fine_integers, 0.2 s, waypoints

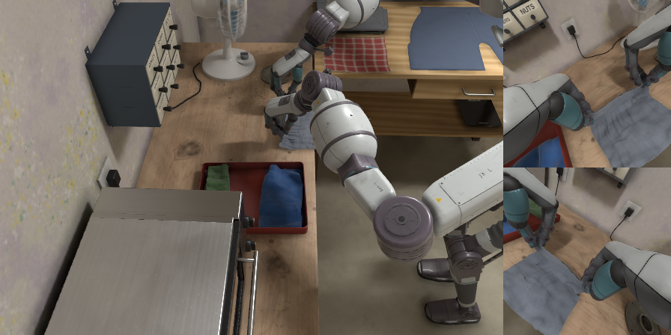R 726 -223 893, -2 13 -99, 98 22 0, 0, tips 21 53 151, 30 68 154, 6 65 152. L 734 -51 899, -3 -14 -99, -98 19 0, 0, tips 22 -49 154, 29 -66 155, 6 -60 154. Base. Camera 700 985 1855, 9 -67 -74, -100 -9 -4
72577,-22327,89283,-19016,-23666,-1343,0,2080,5292,15116,2965,6826,15435,641,6485,15231,73388,-5059,89926,19332,-23346,1340,0,2159,-4891,15412,2946,-6614,15534,645,-5986,15429,0,0,0

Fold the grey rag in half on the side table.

71924,-22319,89173,-19068,-23756,-1601,0,2322,6787,14533,2966,5508,14903,576,6295,15137,72653,-5121,89867,19399,-23457,1542,0,2352,-7439,14439,2881,-4964,14855,643,-5404,15090,2,-1,0
